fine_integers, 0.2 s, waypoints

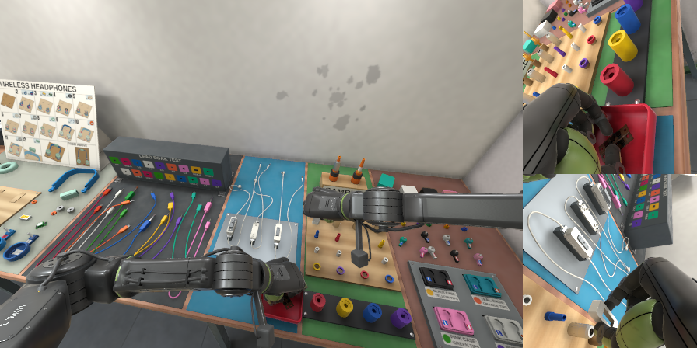R 497 -158 89, 47 -16 -87, 33 94 1, 6, tips 15 31 124, 16 60 125, 7 45 62, -10 43 56, -22 41 50. L 318 -63 5, 2 -3 -100, -36 93 -3, 5, tips 17 -31 107, 19 -58 108, 6 -44 65, -10 -42 58, -22 -41 52. Base. Camera 119 -2 584, 74 -1 -67, -1 -100 0
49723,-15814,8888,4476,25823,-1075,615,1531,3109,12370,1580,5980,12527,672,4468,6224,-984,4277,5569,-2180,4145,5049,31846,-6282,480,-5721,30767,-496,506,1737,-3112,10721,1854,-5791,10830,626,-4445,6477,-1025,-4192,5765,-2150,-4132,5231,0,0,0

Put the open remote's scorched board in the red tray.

49707,-15834,8898,4477,25823,-1071,0,1660,3827,12176,1705,5124,12249,669,4477,6226,-1001,4227,5613,-2143,4147,5050,31901,-6329,1306,-5717,30768,-504,1383,1737,-2712,10721,1751,-6747,10777,626,-4345,6977,-1025,-4092,6165,-2150,-4132,5531,-1,17,0
